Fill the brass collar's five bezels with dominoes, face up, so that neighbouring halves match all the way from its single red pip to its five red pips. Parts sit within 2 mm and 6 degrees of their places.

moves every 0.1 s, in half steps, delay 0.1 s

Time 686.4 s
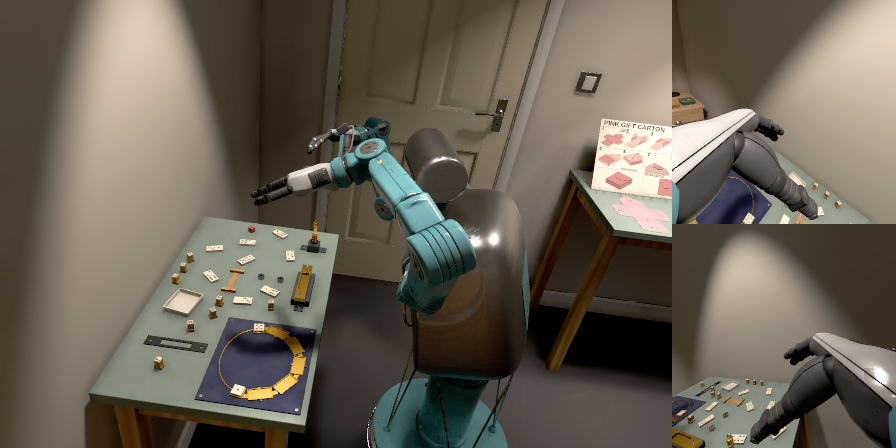C532 R512656596468552421407466515096t515488623i521606624m504606625e571709624 L482628485438559552566503575096t515512623i521394624m504394625e555613413

hold
R500496500 L502496499
R502488499e514486507 L502488499e509486501
R504476498e526470511 L504476498e518470501
R506464500501500502500e530458510 L506466498501500502500e520458503
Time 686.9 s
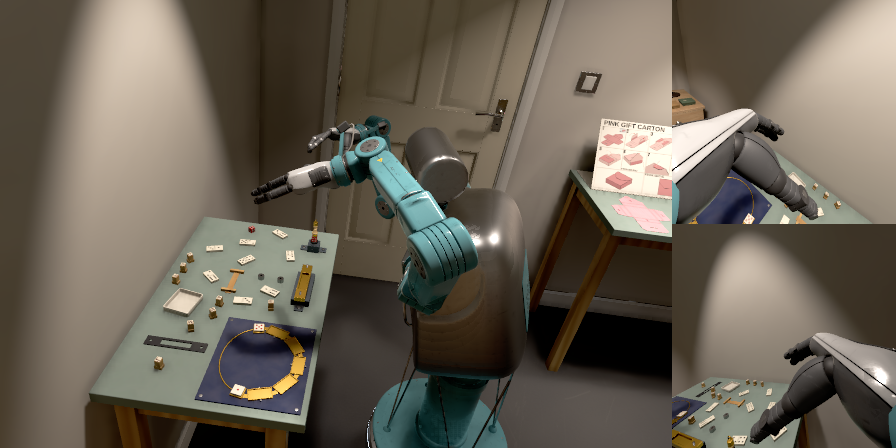C532 R512653596468552421407466515096t515488623i521606624m504606625e574705626 L483625485438558552566503575096t515512623i521394624m504394625e557610413

R504458498e526452507 L504458498e519450503
R500450500e524444505 L500450500e519446505
R500446500e519438505 L502446499e520444507
R500448500e518442501 L502448499e517446506
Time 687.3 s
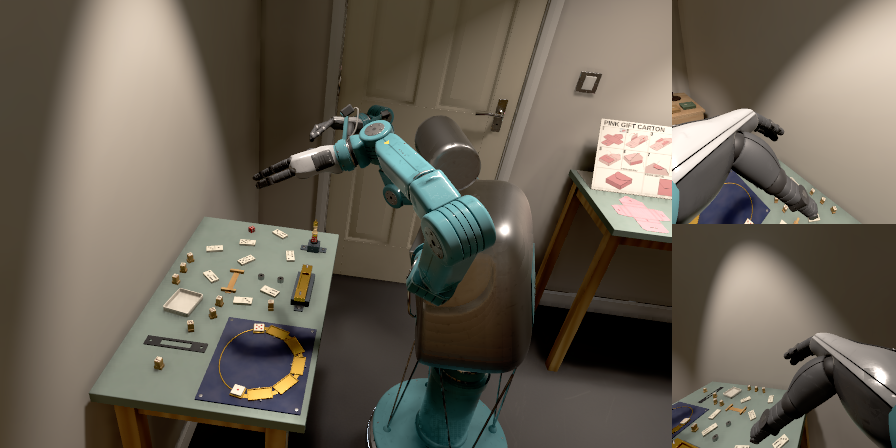C532 R513641595468552421407465514096t515488623i521606624m504606625e579693627 L483613484437558552566503575096t515512623i521394624m504394625e561599414

R500454500e516448498 L500454500e513448506
R500458500e516452498 L500458500e510450504
R500460500e516454496 L500460500e510452503
R500460500e516452496 L500458500e510452503
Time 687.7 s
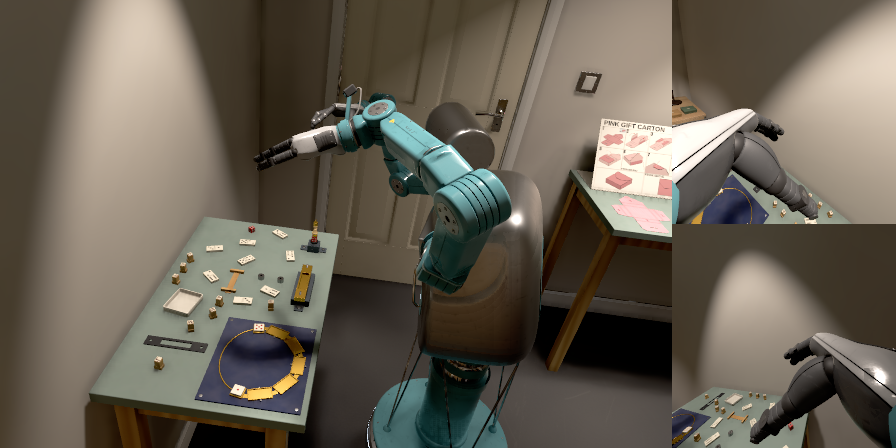C532 R513633595468552421407465514096t515488623i521606624m504606625e582682627 L483605484437558552566503575096t515512623i521394624m504394625e563588415

R500460500e516454496 L500460500e510452503
R500458500e514452497 L500458500e510452504
R500460500e513454495 L500460500e510452503
R500460500e513452495 L500458500e508452503
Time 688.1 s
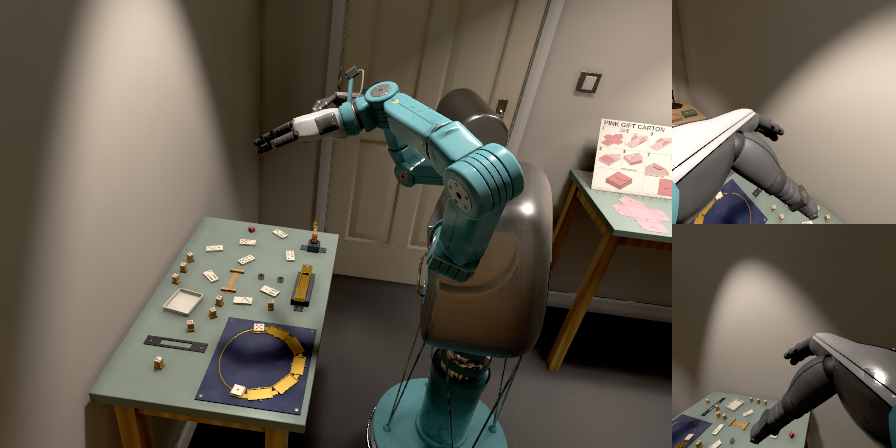C532 R513623595468552421407465514096t515488623i521606624m504606625e585672626 L483595484437558552566503575096t515512623i521394624m504394625e565578416

R500458500e511450495 L500458500e508452503
R498460501e511452495 L498460501e508452503
R498458501e511452495 L498460501e506452504
R500458500e511452495 L498460501e506452504
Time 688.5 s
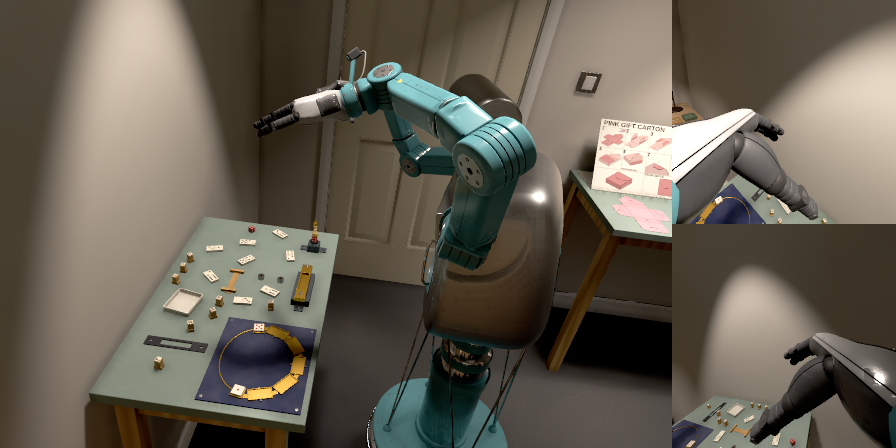C532 R512615595468552421407465514096t515488623i521606624m504606625e587662625 L483587485438558552566503575096t515512623i521394624m504394625e567567417

R500458500e511452495 L498458501e506452504
R498460501e511452495 L498460501e506454504
R498462501e509454496 L498460501e505454502
R498462501e509454496 L498460501e503454503
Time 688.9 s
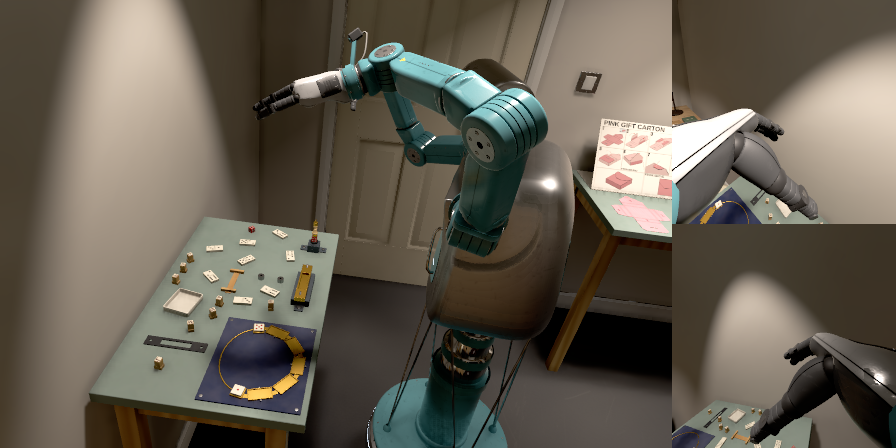C532 R512607595468552421407465514096t515488623i521606624m504606625e589651624 L483578485437558552566503575096t515512623i521394624m504394625e568557418

R498464501e511454495 L498462501e503454503
R498470501e513458495 L498470501e502454504
R498482501499500498500e509472496 L498482501499500498500e499468503
Re506486500 Le498486501
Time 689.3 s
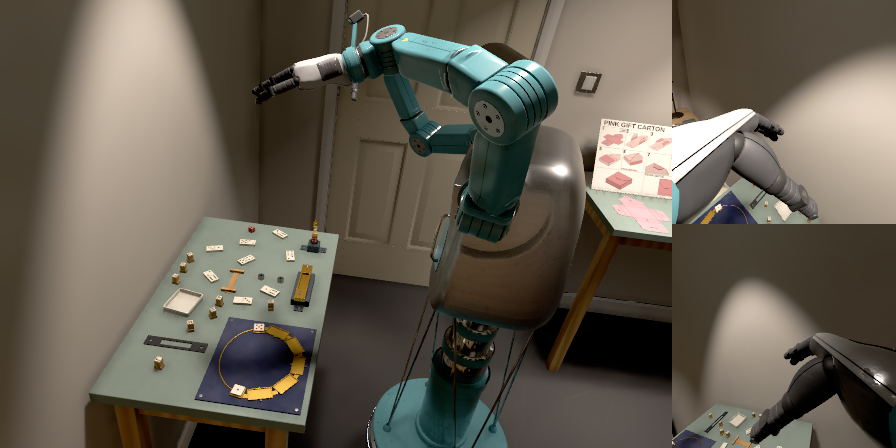C532 R512600596469552421407466514096t515488623i521606624m504606625e592643623 L483572485438559552566503575096t515512623i521394624m504394625e568548418

hold
R498498501 L498498501
hold
hold
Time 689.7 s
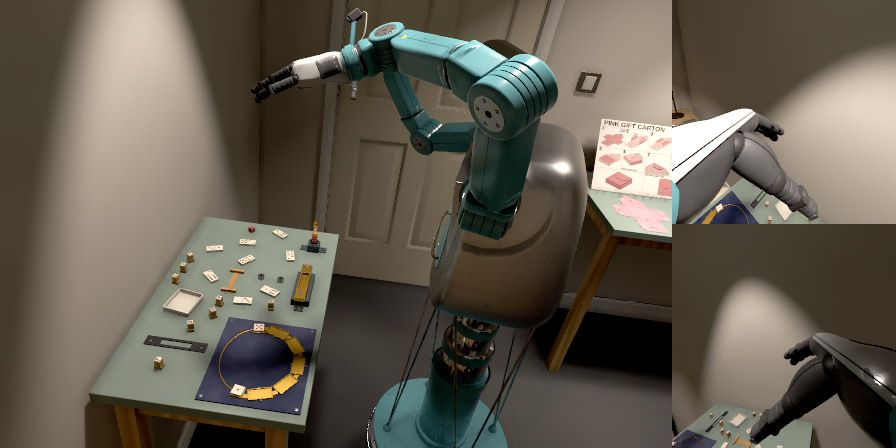C532 R512601596469552421407466514096t515488623i521606624m504606625e592643623 L482572485438559552566503575096t515512623i521394624m504394625e568548418

hold
Ri499500500m500496500
Ri497500500m500476497
Ri496500500m501449480
Ri495500500m502445456
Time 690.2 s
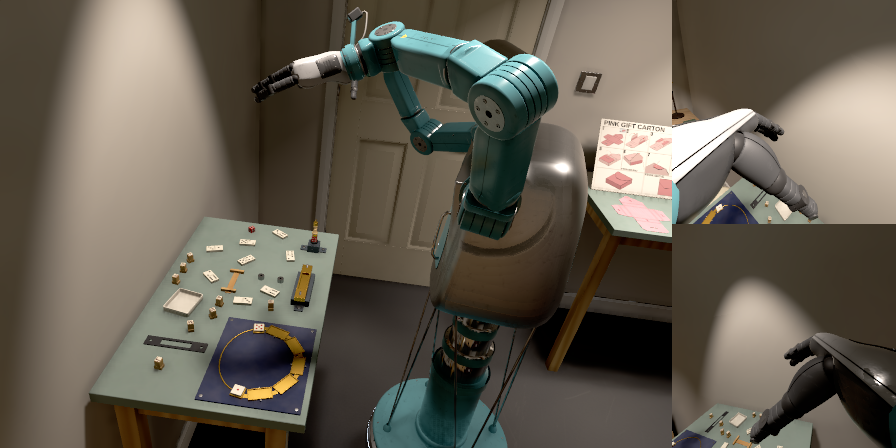C532 R512600596469552421407466514095t515488623i519606624m504591624e592642623 L482572485438559552566503575096t515512623i521394624m504394625e568548418

Rm502465456
Rm501487472
hold
Rm500499495
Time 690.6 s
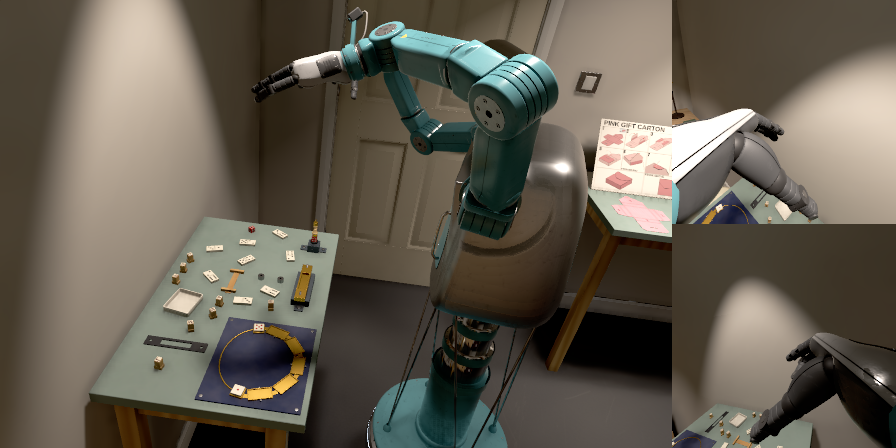C532 R512600596469552421407466514072t515488623i515605624m506545579e592642623 L482572485438559552566503575096t515512623i521394624m504394625e568548418

hold
hold
hold
hold
R509512505502502499500t500504501i500491502
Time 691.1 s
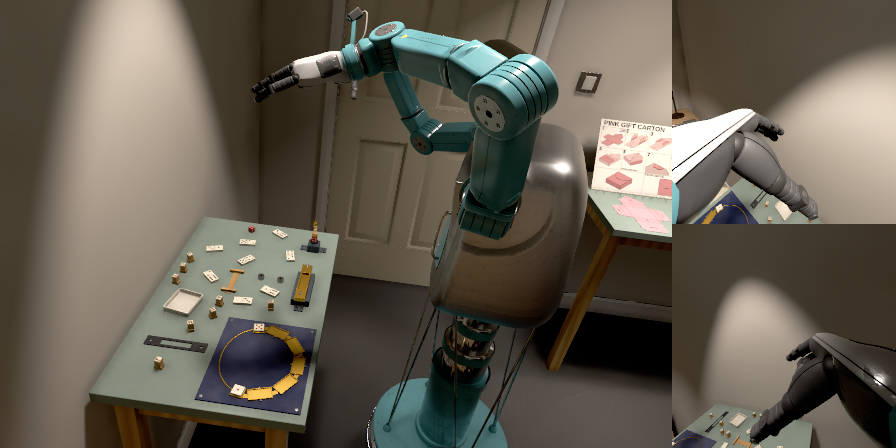C532 R512600596469552421407466514072t515488623i515605624m506544575e592642623 L482572485438559552566503575096t515512623i521394624m504394625e568548418

R520528511506502498500t500509502i500485502
R534546521507502497500t500511501i500484497 L500500500
R544562528509502496500t500512500i500488493
R555578534512504493500t500510496i500490486
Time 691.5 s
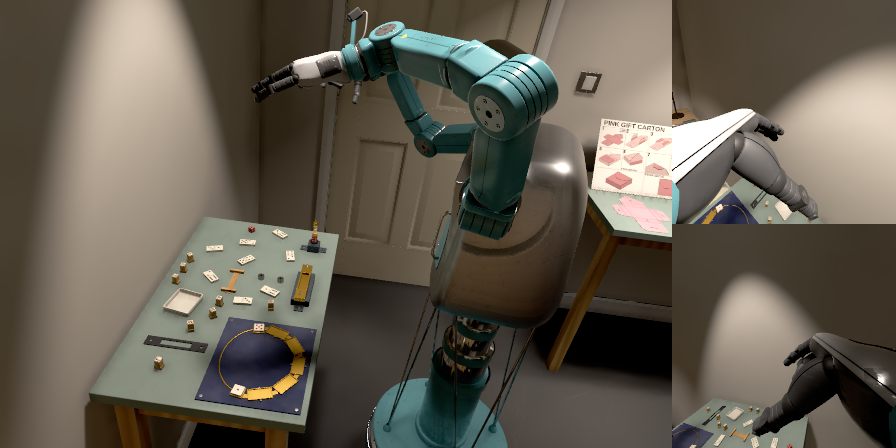C532 R518610600468557424407467515051t515499625i515587622m506544575e600648625 L482572485438559552566503575096t515512623i521394624m504394625e568548418

R561588538516504491500t500510490i501489485
R566594540515504490500t500512483i501490489
R566596540515504490500t500510485i500497495
R566596540514506488500t500511491i500497499
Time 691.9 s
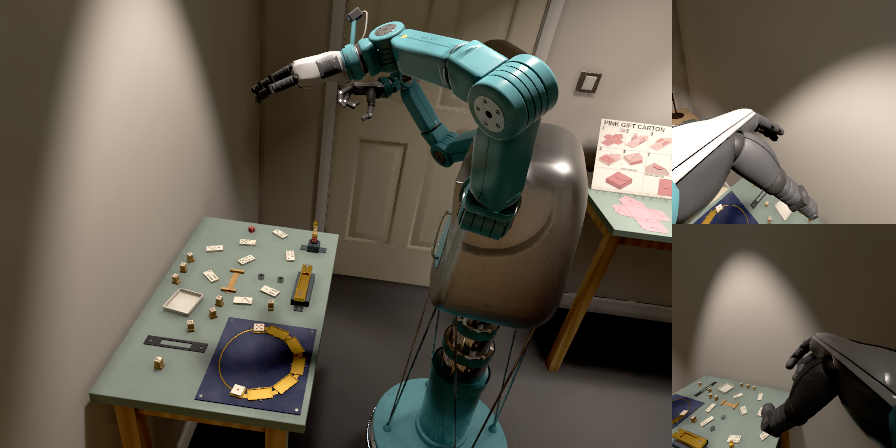C532 R530627607469565431406471515032t516513612i516575608m506544575e619656626 L482572485438559552566503575096t515512623i521394624m504394625e568548418

R564596541514506488500t500504497i500497500e580530485
R564596541514506488500t501504499e573528479
R564596541516506485500e573524477
R565596538515506483500t501506498i501495498m500499497
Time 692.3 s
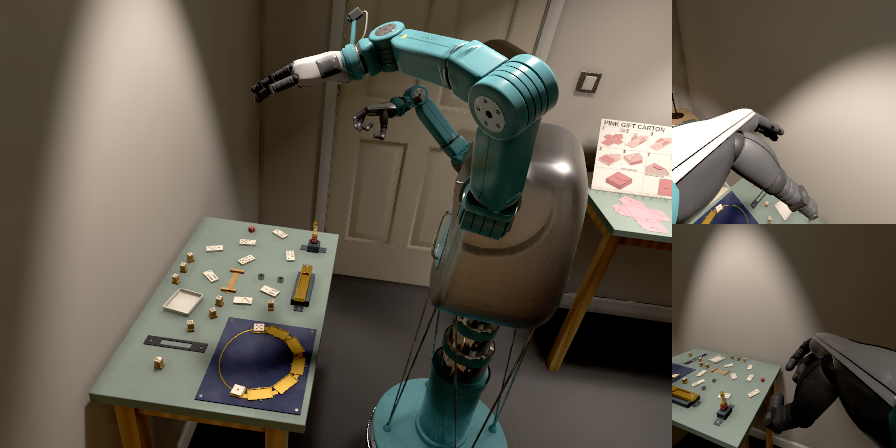C532 R545651618472576441404478517023t516520606i517572607m506544575e636662622 L482572485438559552566503575096t515512623i521394624m504394625e568548418

R565596538513506484500t500501500i500499500m500499500
R564596541513508484500t500502499i501497499m500500499
R564596541512508482500t500499501i500503501m500500501
R564596541512508482500
